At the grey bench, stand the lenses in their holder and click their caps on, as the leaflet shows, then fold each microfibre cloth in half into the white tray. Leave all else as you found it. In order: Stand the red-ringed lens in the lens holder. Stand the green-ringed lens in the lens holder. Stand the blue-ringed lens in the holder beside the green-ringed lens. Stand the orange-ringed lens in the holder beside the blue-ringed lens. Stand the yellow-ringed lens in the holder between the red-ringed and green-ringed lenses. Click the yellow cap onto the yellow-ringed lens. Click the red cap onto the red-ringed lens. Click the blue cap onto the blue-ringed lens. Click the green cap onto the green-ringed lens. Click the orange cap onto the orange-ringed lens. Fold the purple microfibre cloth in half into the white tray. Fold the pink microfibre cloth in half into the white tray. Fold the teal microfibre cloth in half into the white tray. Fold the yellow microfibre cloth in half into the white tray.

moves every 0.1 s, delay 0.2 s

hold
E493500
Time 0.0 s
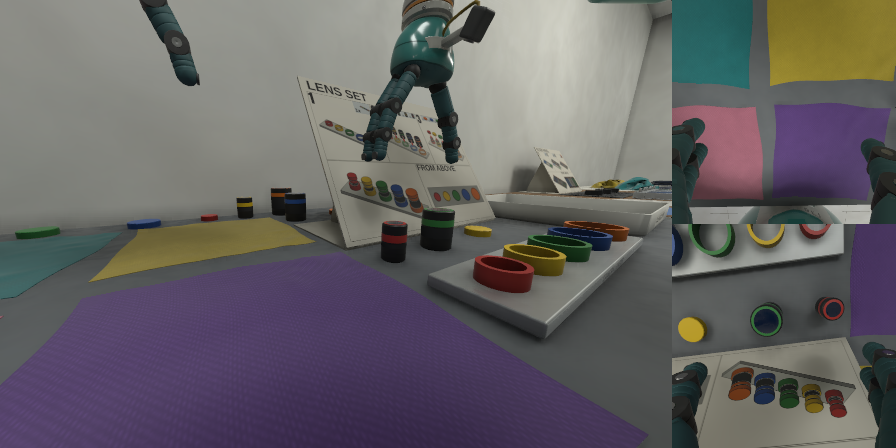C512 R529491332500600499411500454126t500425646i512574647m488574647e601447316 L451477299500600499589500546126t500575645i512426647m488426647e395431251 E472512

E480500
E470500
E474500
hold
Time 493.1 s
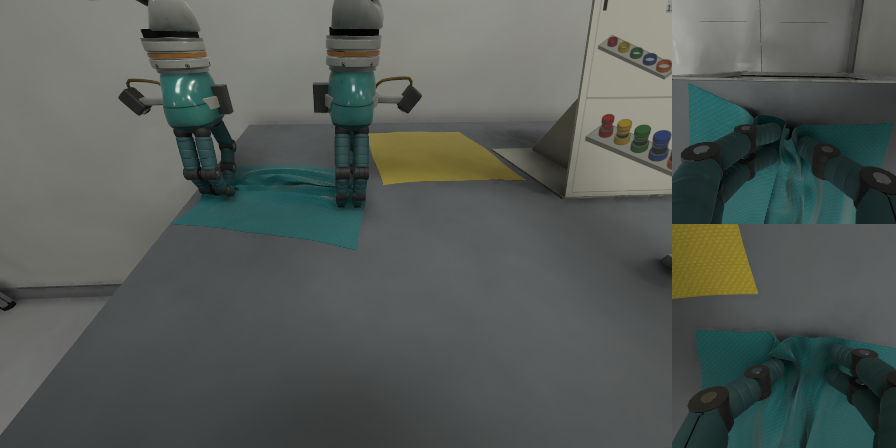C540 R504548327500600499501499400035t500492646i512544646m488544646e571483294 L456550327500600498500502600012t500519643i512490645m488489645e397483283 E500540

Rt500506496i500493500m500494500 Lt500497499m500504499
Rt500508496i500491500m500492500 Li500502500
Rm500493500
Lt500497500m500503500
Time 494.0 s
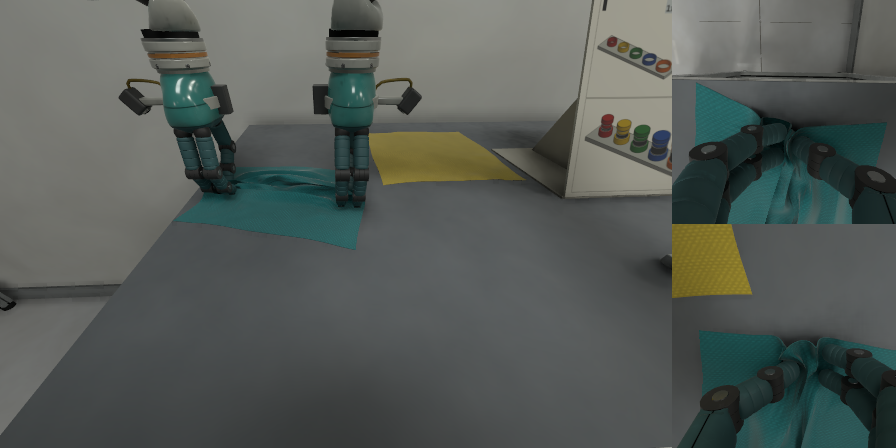C540 R504548326500600497501497400016t500504642i512539646m488537646e571483294 L456550327500600498500502600004t500515643i512495645m488493645e397483283 E500540

Lt500496499i500503500
Rt500501500i500493499m500495499 Li500503499m500505498
hold
Lt500496499i500503499m500505499
Ri500494500m500497500
hold
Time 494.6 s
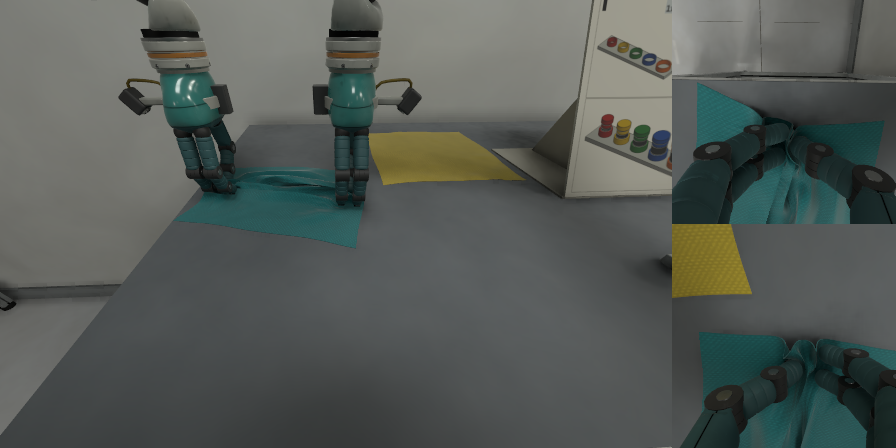C540 R504548326500600497501497400011t500506642i512537646m488533646e571483294 L456550327500600498500502600002t500514644i512496645m488494645e397483283 E500540

Rm500498500 Lm500506498
Ri500494500 Li500503499
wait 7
Rt500504498i500490499m500495499 Lt500492497i500506497m500509496
Rt500506496i500488499m500493499 Lt500489495i500508496m500511495
L499501501
R501501502i500489499m500495499 Li500508496
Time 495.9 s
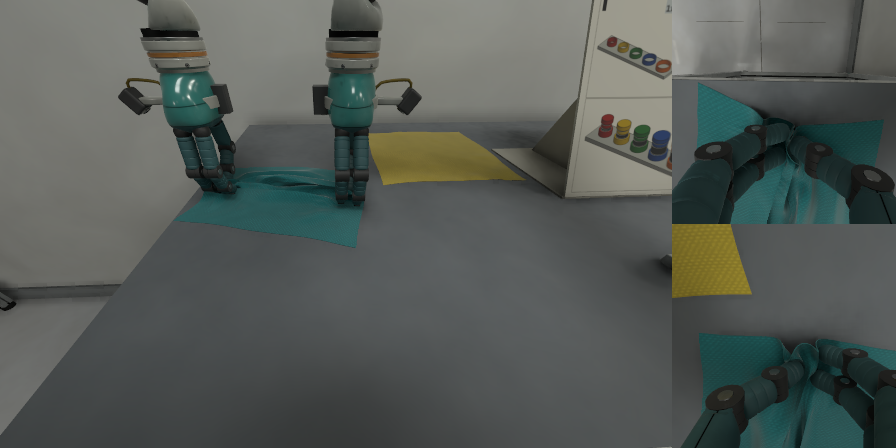C540 R504548326500600497501497400004t500509640i512534646m488528645e571483294 L456550327500600498500502600000t500513644i512497645m488495646e397483283 E500540

L500501501
Ri500492499m500497499 Lt500490496
Rt500501500m500496500
R500500501t500501500
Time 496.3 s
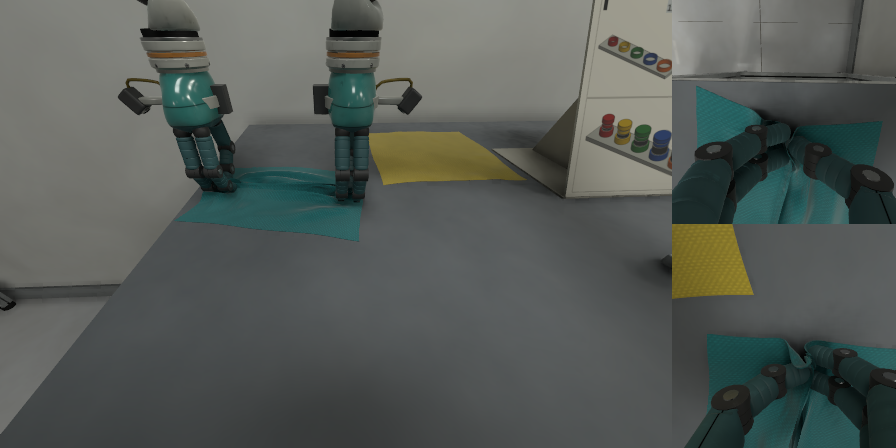C540 R504548327500600498501498400000t500511639i512527645m488525645e571483294 L456550327500600498500502600000t500512643i512497645m488498645e397483282 E500540

Ri500495499 L500500500
Ri500495499m500497499
Ri500495499
hold
Rm500497499 L500500500
R500498501 L500497500
R500495501 L500494499
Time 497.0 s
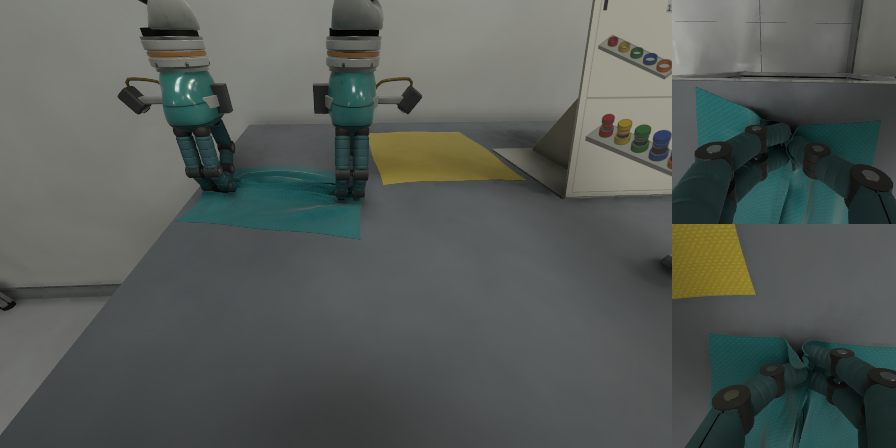C540 R504548327500600498501498400000t500510640i512526645m488524645e571483294 L456550327500600498500502600000t500512643i512497645m488498645e397483283 E500540

R500493502 L500493498
R500493502 L500494498
R500494502 L500494498
R500494502 L500493498
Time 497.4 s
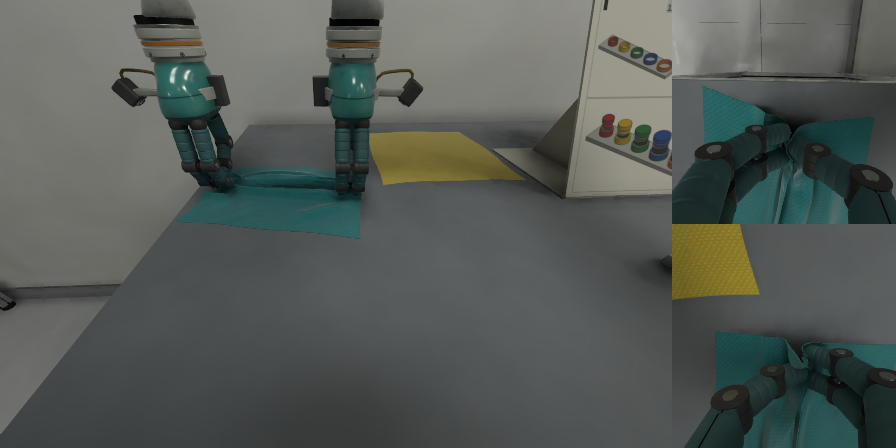C540 R504545327500600498501498400000t500510640i512525645m488524645e571482294 L456547326500600498500502600000t500512643i512497645m488498645e397482282 E500540

R500493501 L501493498
R500493501 L501493498
R500494502 L500493498
R500493502 L500493499
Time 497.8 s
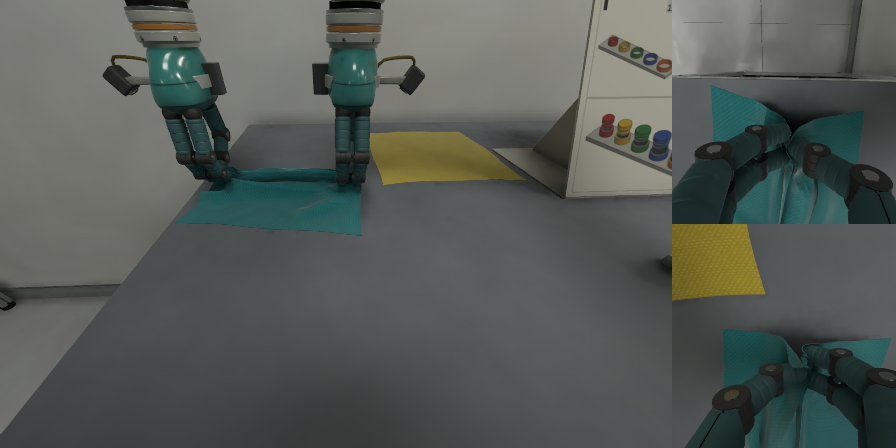C540 R504542328500600498501498400000t500510640i512525645m488523645e571480295 L456544325500600498500502600000t500512643i512497645m488498645e396481282 E500540

R499493502 L500493499
R499494502e499493502 L500493498
R500494501 L500493498
R500493501 L500494498i500508497
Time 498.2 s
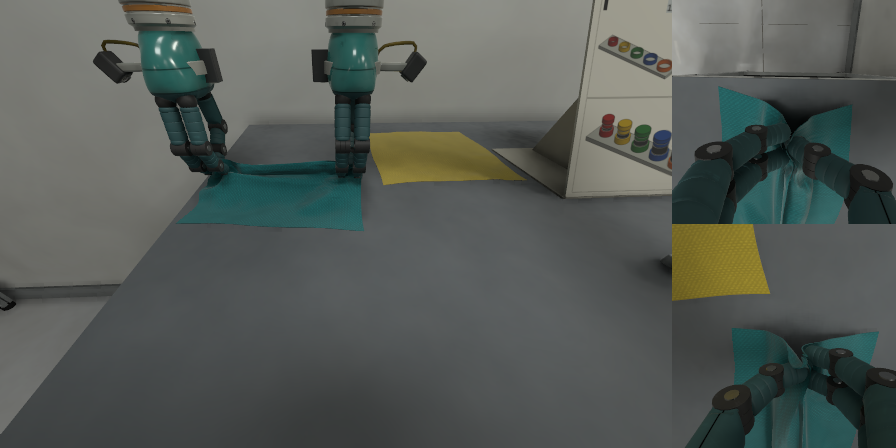C540 R504539329500600498501498400000t500510640i512525645m488523645e571479295 L456541325500600498500502600000t500512643i512497645m488498645e396479282 E500540

R500493502 L500493498
R500494502 L500494498
R500496501 L500496499m500508497
hold
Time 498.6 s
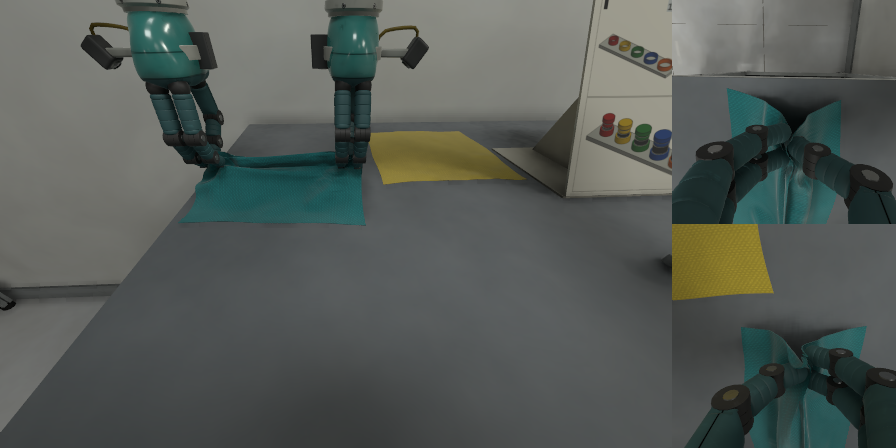C540 R504533331500600498503498400000t500510640i512525645m488523645e571473299 L457534324500600498498502600000t500512643i512498645m488498645e396474281 E500540

Lt500490496
Li500508496m500508496
R500499500501500500500 L500499501501500500500
R500494500502500500500 L501495500502500500500t500489495m500509496
R501489499502500500500 L501490499503500500500
R501486499503501500500 L501487500503500500500
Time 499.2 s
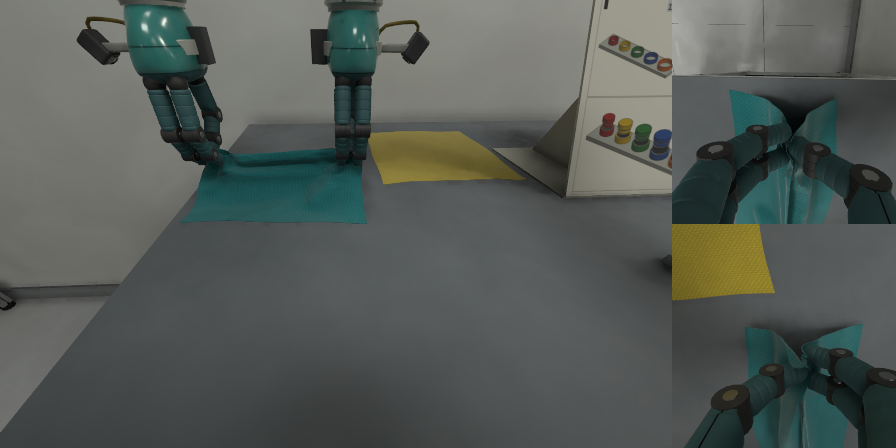C540 R504532331500600498503498400000t500510640i512525645m488523645e571472299 L457533324500600498497502600000t500512644i512498645m488498645e396474281 E500540

R501486499503501500500 L501486500503500500500
R501486500503500500500 L502486499503500500500
R502486500503500500500 L502486500503500500500
R503485500503500500500 L502486500503500500500
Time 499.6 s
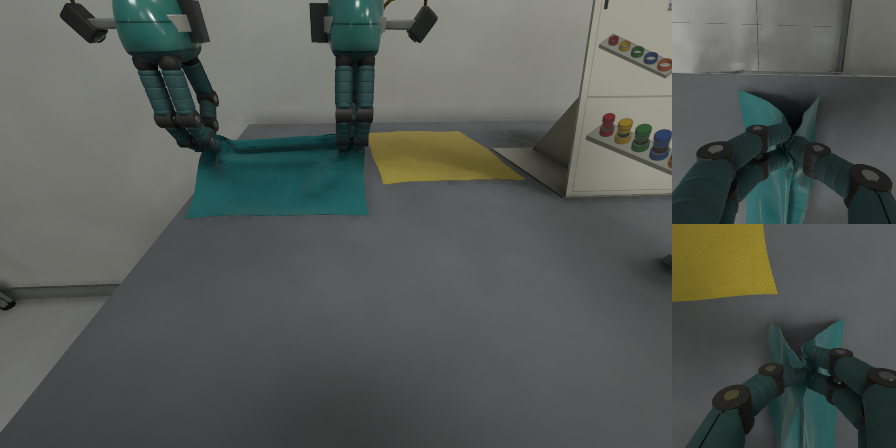C540 R505526331500600503503503400000t500510640i512525645m488523645e573469299 L457528324500600503497497600000t500512644i512498645m488499645e395471281 E500540

R503486500503500500500 L503486500503500500500
R504486499503500500500 L505487500504500500500
R505486499503500500500 L506487500504500500500
R507485500505500500500 L507486500505500500500
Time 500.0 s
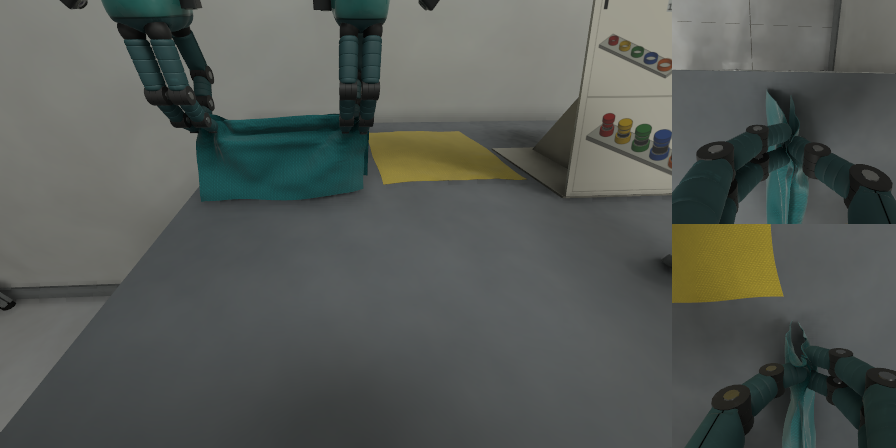C540 R506520331500600508503508400000t500510640i512525645m488523645e575466299 L458522324500600508497492600000t500512644i512498645m488499645e394468281 E500540

R509484500507500500500 L508486500506500500500
R511484500508500500500 L510486500507500500500
R512484500507500500500 L512485500507500500500
R512484500507500500500 L513485501507500500500
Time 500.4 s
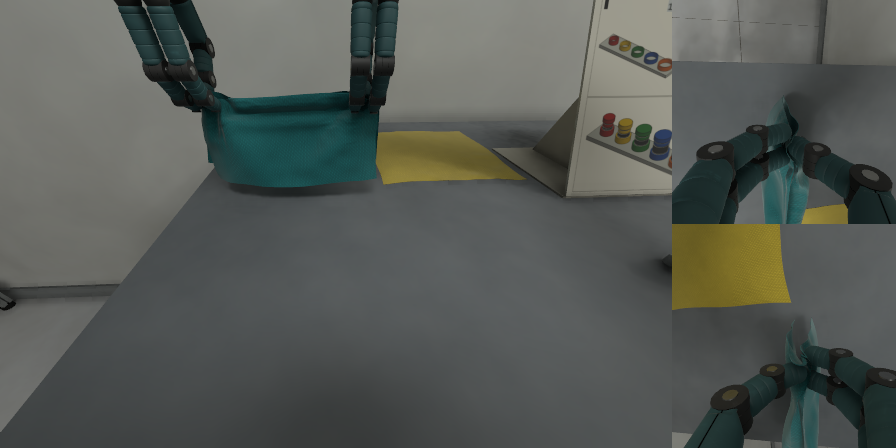C540 R510512332499598517503517402000t500510640i512525645m488523645e582461298 L462515325500599517497483598000t500512644i512498645m488499645e395465282 E500540

R513484500507500500500 L513486501508500500500
R513484500507500500500 L514486501508500500500e507490505
R513484500507500500500t500503498 L514485500507500500500e509490505
R513484500507500500500 L514485500507500500500
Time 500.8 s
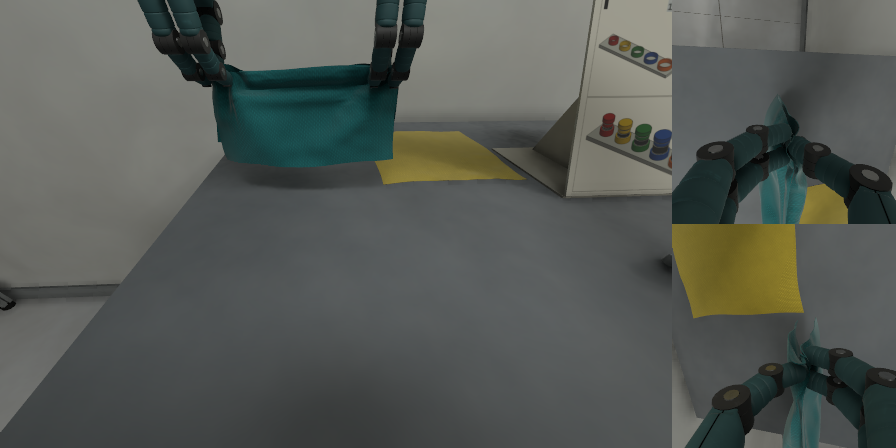C540 R515506332499596527502527404000t500510640i512524645m488523645e587459296 L467509326500596527498473596000t500512644i512498645m488499645e397463284 E500540

R513485501507500500500 L513486501507500500500
R512488501506500500500 L511489501507500500500
R509489500505500500500 L509490501506500500500
R505493500503500500500 L505494500
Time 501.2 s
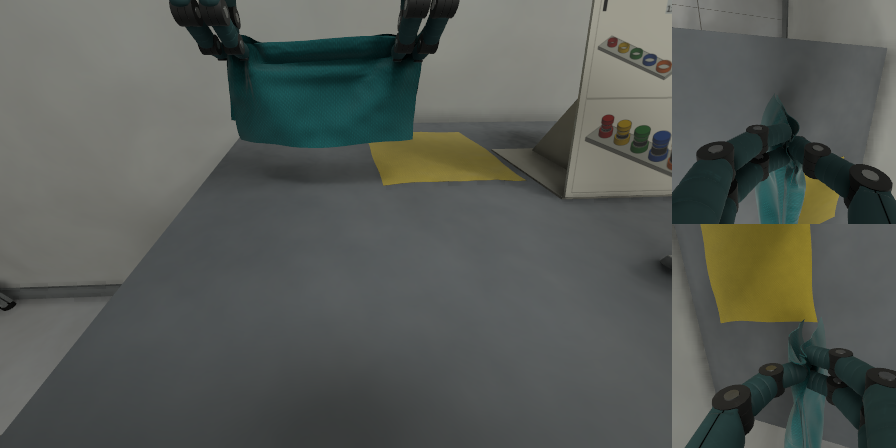C540 R521502331500592539500539408000t500510640i512525645m488523645e593458289 L473506325500592539500461592000t500512644i512498645m488499645e401463287 E500540

L502498500
hold
hold
hold
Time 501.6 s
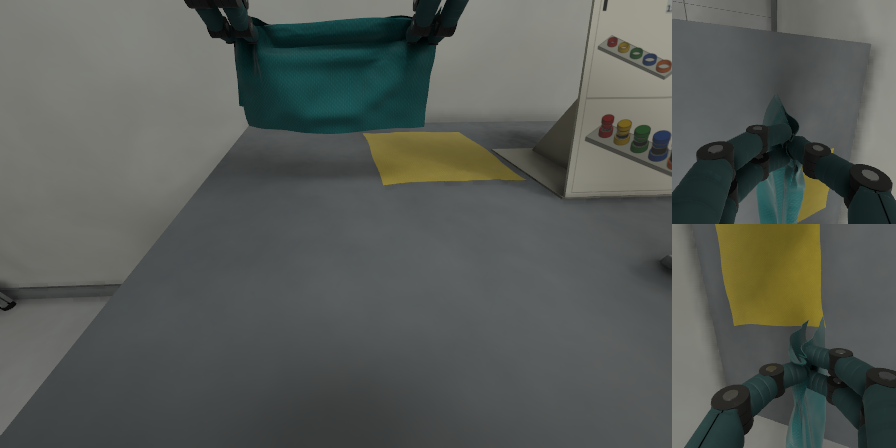C540 R523500331500591542500542409000t500510640i512525645m488523645e595457288 L475503326500591542500458591000t500512644i512498645m488499645e402462288 E500540

hold
hold
hold
hold
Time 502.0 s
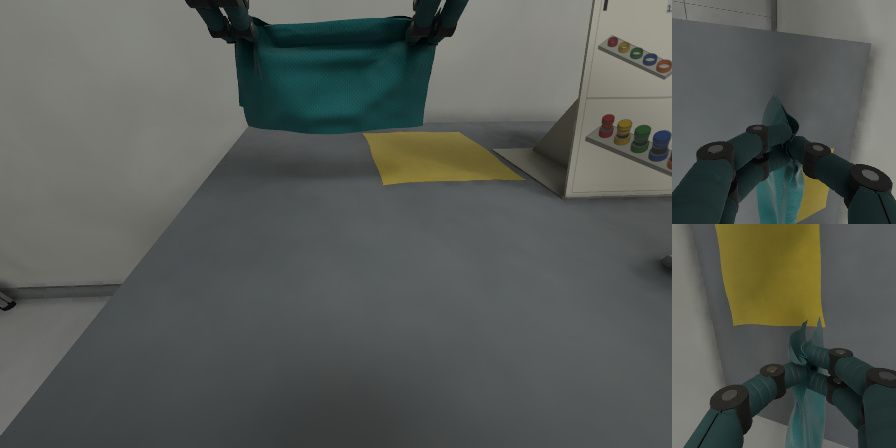C540 R523500331500591542500542409000t500510640i512525645m488523645e595457288 L475503326500591542500458591000t500512644i512498645m488499645e402462288 E500540

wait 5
B500498500
B500496500
B500495500
B499494500
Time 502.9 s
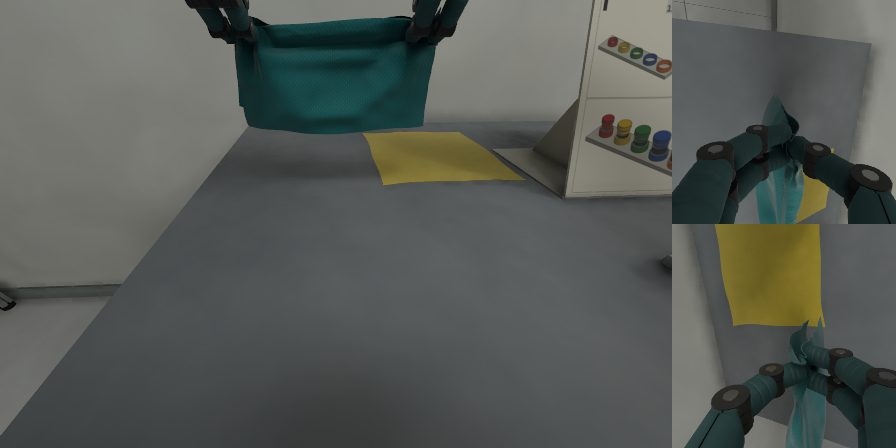C540 R523500331500591542500542409000t500510640i512524645m488523645e595457288 L475503326500591542500458591000t500512644i512498645m488499645e402462288 E500540

B499492500
B499491501
B500489501
B500488500
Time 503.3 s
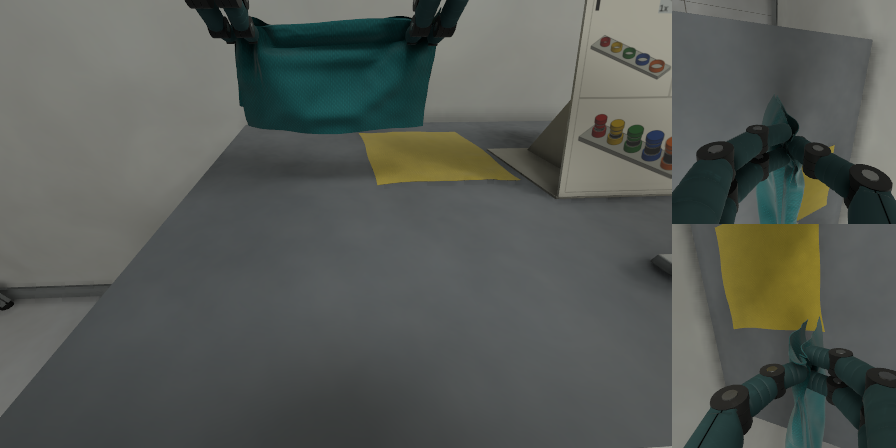C540 R527494326500591542500542409000t500510640i512524645m488523645e599451284 L479497321500591542500458591000t500512644i512498645m488499645e406456284 E500540

B499486500
B499485501
B499483501
B499482501
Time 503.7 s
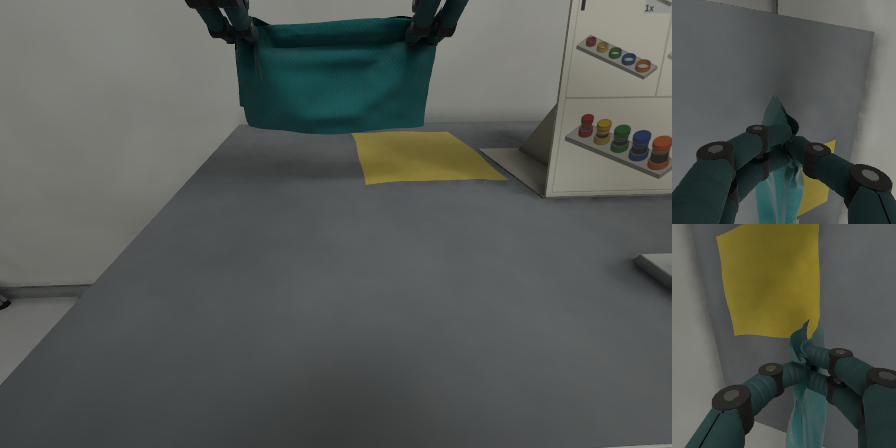C540 R521498335500591542501542409000t500510640i512524645m488523645e593455293 L473502330500591542499458591000t500512644i512498645m488499645e400460291 E500540

B499481500
B498480500
B498478501
B499477501
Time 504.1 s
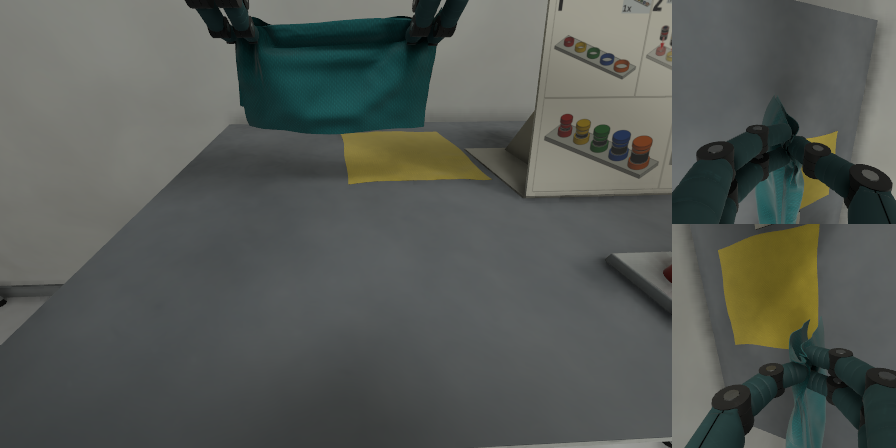C540 R524495331500591542500542409000t500510640i512524645m488523645e595453288 L476499325500591542500458591000t500512644i512498645m488499645e403458288 E500540

B499476501
B498474501
B498473501
B498472501
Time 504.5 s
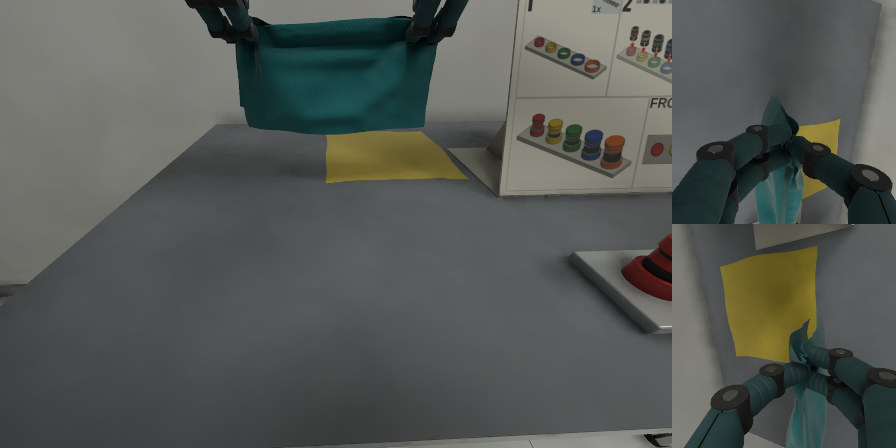C540 R525497333499591542501542409000t500510640i512524645m488523645e599455292 L477501328500591542498458591000t500512644i512498645m488499645e406460288 E500540

B498471501
B498470501
B498469501
B498469501
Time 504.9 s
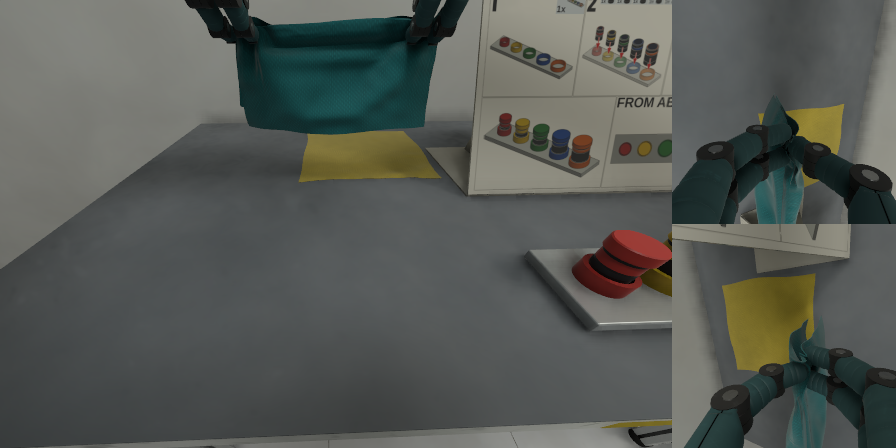C539 R526494333500591542500542409000t500510640i512524645m488523645e598451290 L478497327500591542500458591000t500512644i512498645m488499645e405456290 E500540

B498468501
B498466501
B498465501
B498465502
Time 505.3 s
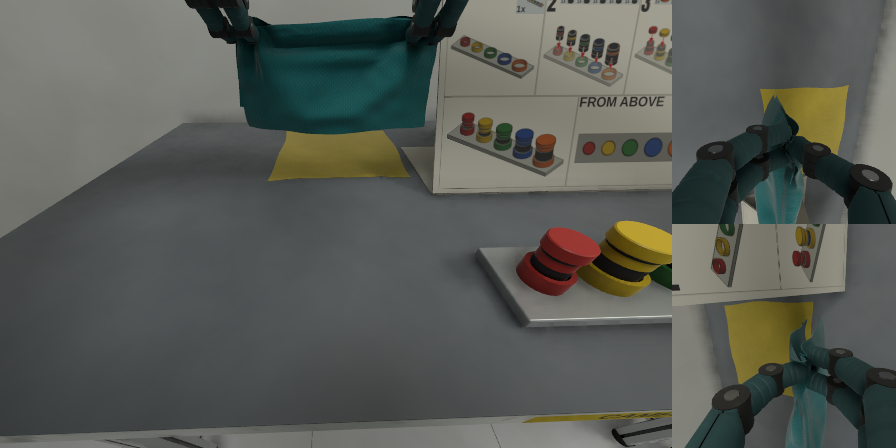C540 R525495332500591542500542409000t500510640i512524645m488523645e598452289 L477499326500591542500458591000t500512644i512498645m488499645e406458289 E500540

B498464502
B498463501
B498463501
B497463501
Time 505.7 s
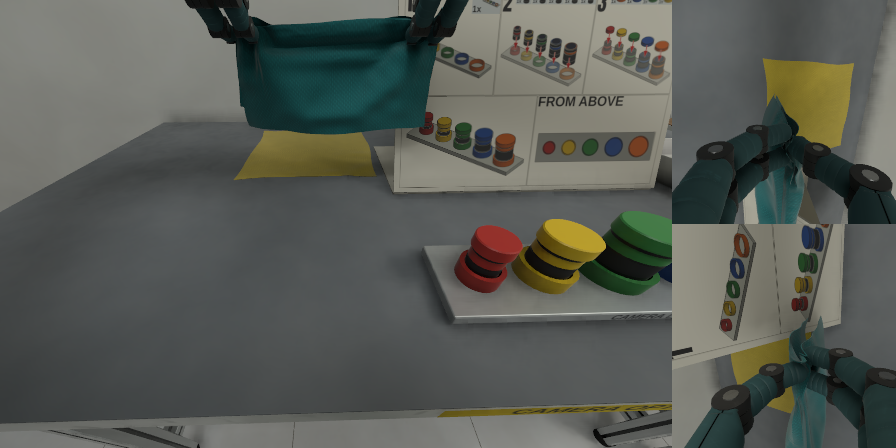C540 R528494331500591542500542409000t500510640i512524645m488523645e602452288 L480498326500591542500458591000t500512644i512498645m488499645e410457288 E500540

B497462501
B498461502
B498460502
B498460501
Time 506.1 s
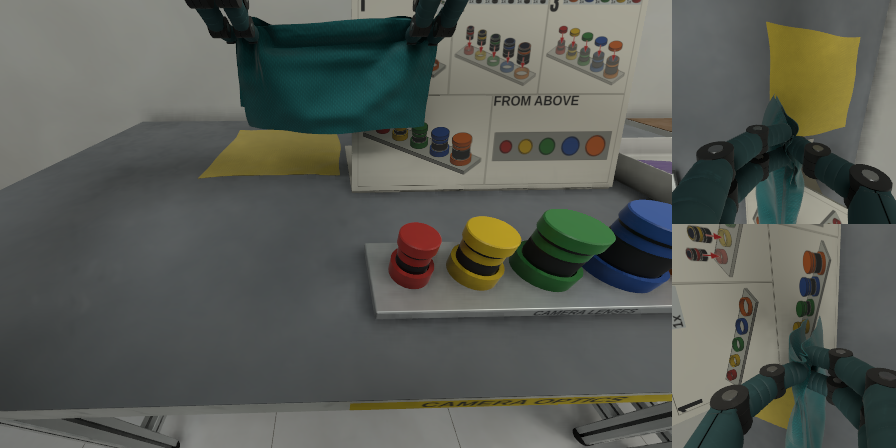C541 R525495331499591542501542409000t500510640i512524645m488523645e598453289 L477499325500591542499458591000t500512644i512498645m488499645e405458286 E500540

B497460501
B497460502
B497460502
B498460501
